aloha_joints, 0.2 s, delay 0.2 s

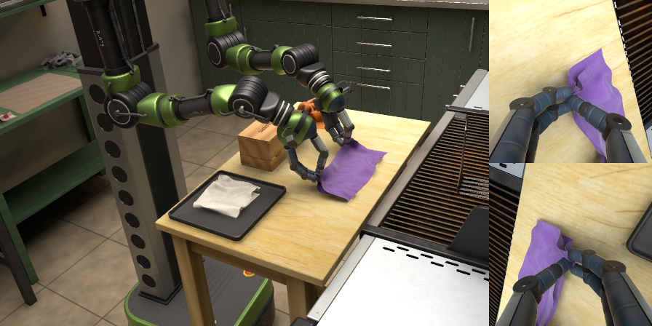R joints -4 -4 108 14 -46 153, 579 -178 40, 36 -3 -93, -86 -38 -33, 0, tips 0 -6 146, 12 5 147, -12 6 147. L joints -25 5 98 2 -44 166, 593 -2 38, 36 -3 -93, 77 -56 31, 0, tips 0 4 142, 12 -7 144, -12 -5 146. Torso joints 758. Base. Camera 986 -1120 687, -46 73 -51, 87 47 -11
[-0.439, 0.095, 1.703, 0.028, -0.765, 2.896, 0.00, 0.000, 0.004, 0.142, 0.012, -0.007, 0.144, -0.012, -0.005, 0.146, -0.063, -0.064, 1.882, 0.244, -0.796, 2.676, 0.00, 0.000, -0.006, 0.146, 0.012, 0.005, 0.147, -0.012, 0.006, 0.147, 0.758, 0.000, 0.000, 0.000]

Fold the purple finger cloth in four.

[-0.457, 0.039, 1.721, 0.006, -0.716, 2.919, 0.00, 0.000, -0.004, 0.138, 0.012, 0.000, 0.141, -0.012, 0.005, 0.141, -0.072, -0.123, 1.893, 0.249, -0.740, 2.667, 0.00, 0.000, 0.012, 0.137, 0.012, -0.007, 0.140, -0.012, -0.008, 0.140, 0.758, 0.000, 0.000, 0.000]
